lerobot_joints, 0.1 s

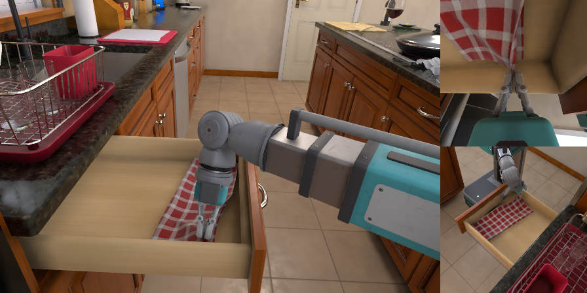R joints -56 42 46 21 -95 64, 297 497 825, -35 13 -93, -13 -99 -9, 2. Torso joints 506. Camera -107 468 1244, 87 1 -50, 3 -100 3
{"j1.pos": -56.3, "j2.pos": 41.5, "j3.pos": 45.7, "j4.pos": 21.2, "j5.pos": -95.0, "j6.pos": 64.1, "grip.pos": 3, "t1.pos": 505.9}

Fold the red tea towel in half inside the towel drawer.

{"j1.pos": -56.6, "j2.pos": 42.2, "j3.pos": 46.3, "j4.pos": 21.0, "j5.pos": -95.5, "j6.pos": 64.6, "grip.pos": 6, "t1.pos": 505.9}
